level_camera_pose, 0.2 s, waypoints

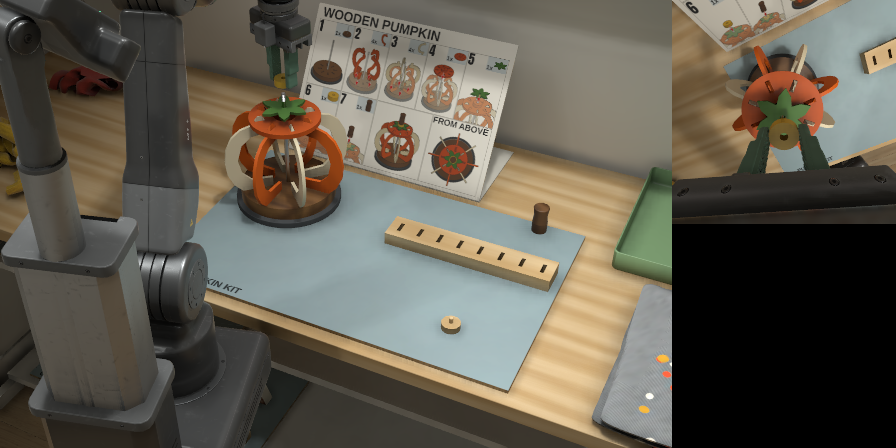R -109 866 1551, 1 100 0, 68 -1 -73, 32. Camera 1137, -1 61 79, 100 2 0
R473716638501600500568499427032

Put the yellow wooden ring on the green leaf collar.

R472719638500600500568500427000
